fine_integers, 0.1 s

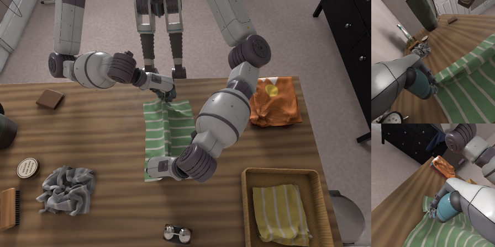R 510 93 869, 0 2 -100, -2 100 2, 0, tips 18 43 154, 30 59 154, 6 60 155. L 839 110 868, 0 -2 -100, -3 100 -2, 0, tips 22 -45 153, 30 -64 155, 7 -62 153. Base. Camera 989 235 1641, -41 -6 -91, -2 100 -6
51025,9315,86872,-305,31393,259,0,1846,4325,15368,3022,5931,15387,569,6039,15451,83921,10981,86837,397,-31387,336,0,2217,-4520,15292,3048,-6405,15521,696,-6173,15339,0,0,0

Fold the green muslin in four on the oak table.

51091,7853,88910,-296,31434,195,0,2599,8318,13614,2837,3650,14254,756,4780,14763,83976,9411,88923,396,-31323,419,51,2658,-8187,13628,2805,-3742,14212,698,-5134,14737,9,21,1
